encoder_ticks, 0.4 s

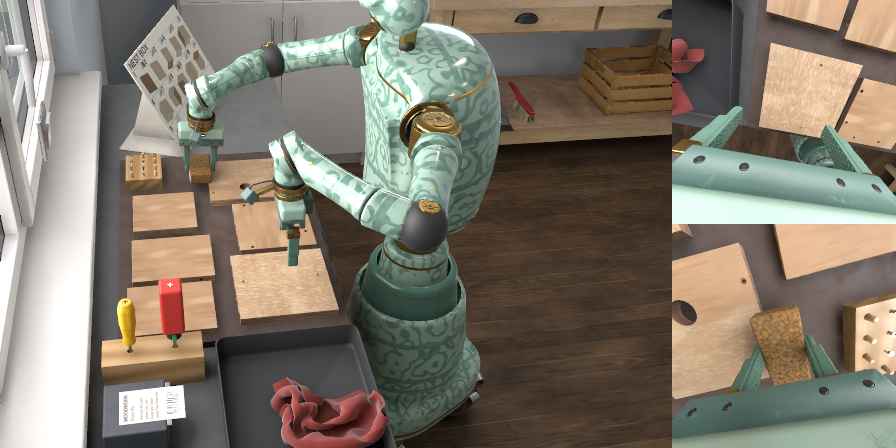R joints 77 31 -71 87 104 -113 -2, 560 -166 60, 7 1 -100, 100 1 7, 54. L joints 100 75 -81 124 136 -120 90, 403 340 190, 0 0 -100, 0 -100 0, 110. Torso joints 276. Base. Camera 610 1639 1215, -18 -78 -59, -98 19 6
2926,2398,1235,3037,3235,765,2028,54,3191,2900,1121,3453,3593,680,3073,110,276,0,0,2048

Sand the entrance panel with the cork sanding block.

2944,2431,1202,3106,3346,717,2105,44,3191,2900,1121,3453,3593,680,3072,110,276,0,0,2048
